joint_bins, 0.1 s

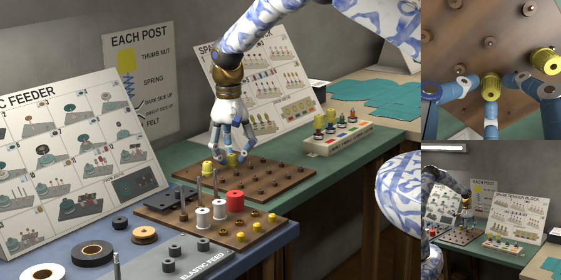R joints -12 52 -28 83 28 52 -29, 598 -54 37, -1 0 -100, 100 9 -1, 33, tips 0 -24 146, 22 12 146, -21 12 146. Torso joints 521. Base. Camera -34 1266 582, 44 -84 -32, -89 -45 -4

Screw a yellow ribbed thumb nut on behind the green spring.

128 128 128 128 128 128 128 46 128 128 128 128 128 128 128 128 128 128 128 128 128
